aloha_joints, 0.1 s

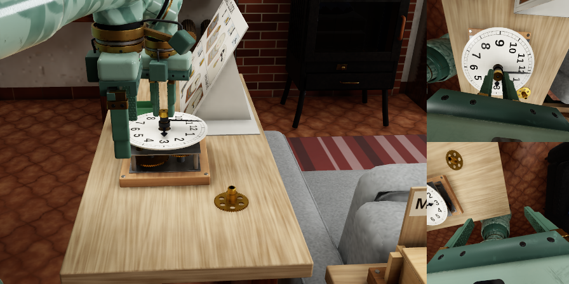R joints 133 36 -102 112 -99 105 -140, 456 -134 1001, 0 0 -100, 0 -100 0, 110. L joints 141 27 -132 107 138 -72 162, 499 152 909, 0 1 -100, 99 -16 0, 19. Torso joints 211. Base. Camera 534 -768 1304, 7 89 -46, 100 -7 1
[2.462, 0.470, -2.312, 1.875, 2.403, -1.259, 2.819, 0.18, 2.323, 0.626, -1.772, 1.954, -1.736, 1.840, -2.446, 1.00, 0.211, 0.000, 0.000, 0.000]

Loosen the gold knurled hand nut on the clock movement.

[2.462, 0.473, -2.310, 1.878, 2.403, -1.262, 2.812, 0.28, 2.324, 0.625, -1.772, 1.955, -1.736, 1.840, -2.446, 1.00, 0.211, 0.000, 0.000, 0.000]
